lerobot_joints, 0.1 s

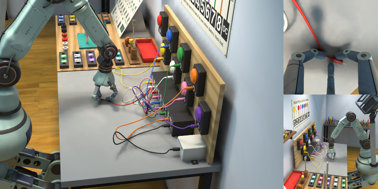R joints -10 17 121 -1 36 -158, 355 76 6, -11 1 -99, -97 20 11, 30, tips 0 -23 134, 20 11 133, -20 12 133. Torso joints 104. Base. Camera 202 -1495 988, 18 84 -52, 98 -19 4
{"j1.pos": -10.3, "j2.pos": 16.9, "j3.pos": 121.1, "j4.pos": -0.5, "j5.pos": 35.6, "j6.pos": -157.7, "grip.pos": 21, "thumb_x.pos": 0.0, "thumb_y.pos": -22.9, "thumb_z.pos": 133.7, "index_x.pos": 19.7, "index_y.pos": 11.0, "index_z.pos": 132.8, "middle_x.pos": -19.6, "middle_y.pos": 11.7, "middle_z.pos": 133.0, "t1.pos": 104.5, "forward.pos": 0.0, "left.pos": 0.0, "turn_left.pos": 0.0}

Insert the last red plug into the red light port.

{"j1.pos": -10.7, "j2.pos": 16.8, "j3.pos": 121.4, "j4.pos": -0.3, "j5.pos": 35.8, "j6.pos": -157.5, "grip.pos": 22, "thumb_x.pos": 0.0, "thumb_y.pos": -25.4, "thumb_z.pos": 135.7, "index_x.pos": 19.8, "index_y.pos": 11.0, "index_z.pos": 132.7, "middle_x.pos": -19.9, "middle_y.pos": 11.2, "middle_z.pos": 133.0, "t1.pos": 104.5, "forward.pos": 0.0, "left.pos": -0.1, "turn_left.pos": 0.0}
